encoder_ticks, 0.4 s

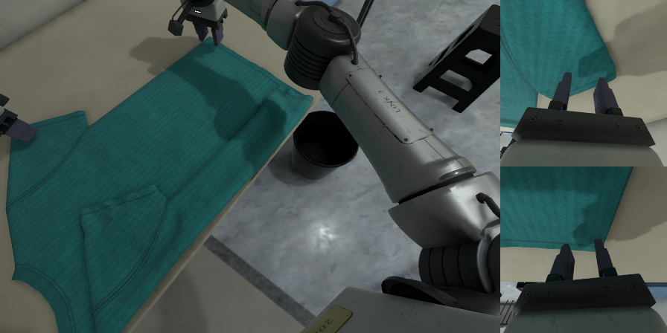R joints 89 19 -80 33 76 -92 74, 736 -300 41, 5 -9 -99, 87 49 0, 36. L joints 91 15 -88 34 94 -87 -44, 737 205 41, 5 -11 -99, 89 46 -1, 39. Torso joints 140. Base. Head -37 66. Camera 207 -36 466, 32 -24 -92, -60 -80 0
3056,2270,1137,2427,2910,996,2890,36,3081,2217,1042,2432,3119,1061,1549,39,140,0,0,2048,1625,2802

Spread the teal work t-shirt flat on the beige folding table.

3043,2217,1138,2318,2900,1032,2838,36,3060,2163,1046,2312,3110,1078,1481,39,140,0,0,2048,1625,2803
